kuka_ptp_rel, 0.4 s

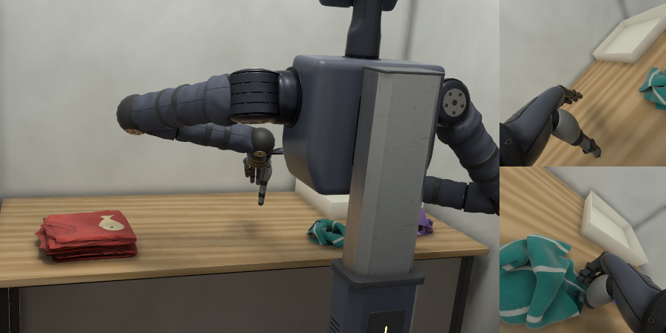R joints -8 47 -35 130 -4 -77 69, 368 -240 16, 2 0 -100, 96 -27 2, 15, tips 15 29 124, 21 57 126, 4 59 125, -13 60 122, -28 62 109. L joints 72 40 -106 134 11 -75 89, 424 55 137, 20 -7 -98, -92 34 -21, 96, tips 15 12 123, 21 -105 125, 4 -106 125, -13 -107 122, -28 -103 103. Torso joints 730. Base. Camera -1078 632 610, 91 -33 -24, -32 -95 7

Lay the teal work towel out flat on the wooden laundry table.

R: PTP_REL {A1 -0.49, A2 -0.02, A3 -0.13, A4 0.44, A5 -0.53, A6 -0.19, A7 0.23}
R: GRIP(0.0)
R: SET_thumb({thumb_x 0.0, thumb_y 6.3, thumb_z 0.1})
R: SET_index({index_x 0.1, index_y -7.2, index_z -0.9})
R: SET_middle({middle_x 0.0, middle_y -6.2, middle_z 0.2})
R: SET_ring({ring_x 0.0, ring_y -6.3, ring_z 0.1})
R: SET_little({little_x 0.0, little_y -7.7, little_z 0.1})
